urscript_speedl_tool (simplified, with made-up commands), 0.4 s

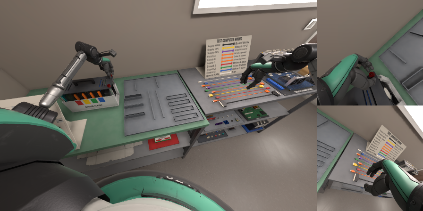R 433 335 418, 1 100 -1, 2 1 100, 28, tips 15 25 124, 24 68 125, 7 68 125, -10 40 66, -21 39 60. L -311 389 587, -1 100 0, 9 0 -100, 25, tips 15 -27 124, 24 -66 125, 6 -67 125, -10 -40 66, -21 -39 60. Base. Head 17 49. Camera 571, -1 77 64, 100 1 0

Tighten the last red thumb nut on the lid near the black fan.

right: speedl(in_tool([0.000, 0.000, 0.000, 0.00, 0.00, 0.00]), a=5)
right: rq_move(182)
right: set_thumb([0.000, 0.000, 0.000])
right: set_index([0.000, 0.000, 0.000])
right: set_middle([0.000, 0.000, 0.000])
right: set_ring([0.000, 0.000, 0.000])
right: set_little([0.000, 0.000, 0.000])
left: speedl(in_tool([-0.001, 0.003, -0.003, 0.00, 0.00, 0.00]), a=5)
left: rq_move(218)
left: set_thumb([0.000, -0.016, 0.000])
left: set_index([0.000, 0.014, 0.000])
left: set_middle([0.000, 0.019, 0.000])
left: set_ring([0.000, 0.000, 0.000])
left: set_little([0.000, 0.000, 0.000])
set_base([0.000, 0.000, 0.000])
set_head([0.00, 0.00])
